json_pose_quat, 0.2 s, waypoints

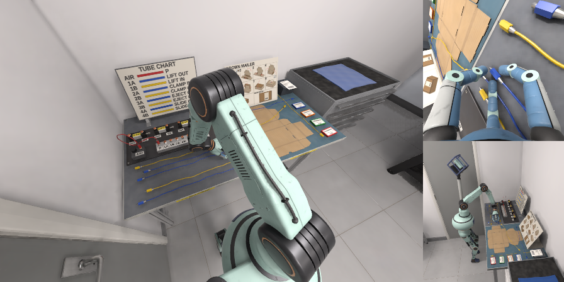R 434 -68 18, 3 -74 -67, -2 67 -74, 25, tips 0 -21 146, 18 9 146, -19 9 146. Base. Head -20 53. Camera 38 185 709, 56 -21 -80, -34 -94 0
{"arm": {"position": [0.434, -0.068, 0.018], "rotation": [0.009, -0.014, 0.913, -0.407], "gripper": 0.025, "thumb": [0.000, -0.021, 0.146], "index": [0.018, 0.009, 0.146], "middle": [-0.019, 0.009, 0.146]}, "base": [0.000, 0.000, 0.000], "head": [-0.350, 0.926]}

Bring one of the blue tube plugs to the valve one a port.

{"arm": {"position": [0.434, -0.069, 0.016], "rotation": [0.008, -0.014, 0.913, -0.407], "gripper": 0.010, "thumb": [0.000, -0.011, 0.143], "index": [0.008, 0.004, 0.141], "middle": [-0.007, 0.005, 0.141]}}
